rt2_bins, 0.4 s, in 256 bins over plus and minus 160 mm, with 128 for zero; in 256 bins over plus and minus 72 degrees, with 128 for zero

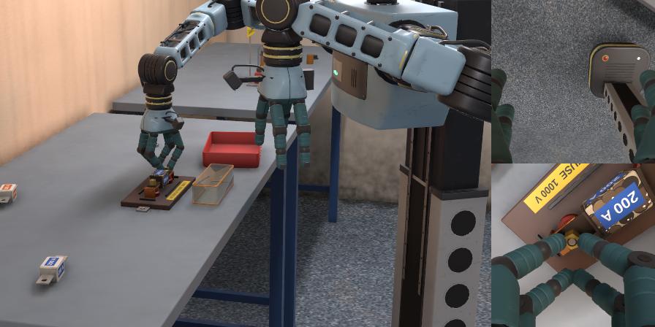R 472 -247 902, 0 0 -100, 91 41 0, 8, tips 19 -13 130, 19 11 130, -19 6 129, -19 -6 129. L 362 359 1105, 0 0 -100, 0 -100 0, 112, tips 19 66 131, 19 -66 131, -19 -66 131, -19 66 131. Base. Camera 710 1543 1466, -23 -93 -30, -97 24 0

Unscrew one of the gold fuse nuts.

0 128 128 128 128 128 131 255 128 128 128 128 129 128 128 128 128 128 128 128 128 128 128 128 128 128 0 128 128 128 128 128 128 128 128 128 128 128 128 128 128 128
